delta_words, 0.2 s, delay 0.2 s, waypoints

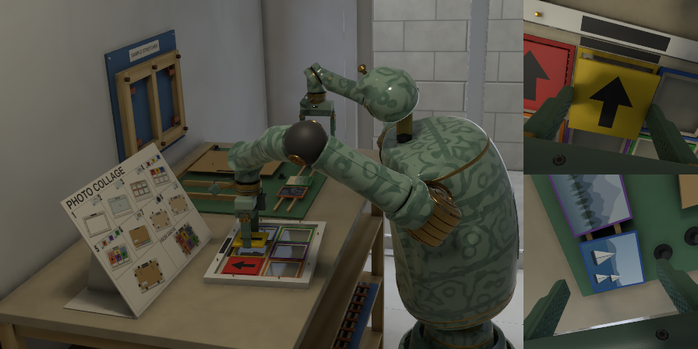R 157 700 2272, 0 100 -2, -94 1 34, 94. L -71 742 1568, -1 100 0, 21 0 98, 79. Base. Camera 791, -2 35 94, 100 6 0

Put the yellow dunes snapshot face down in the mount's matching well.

R right 3 down 23 away 8 tipaway 2 L right 0 close 5 B500500500
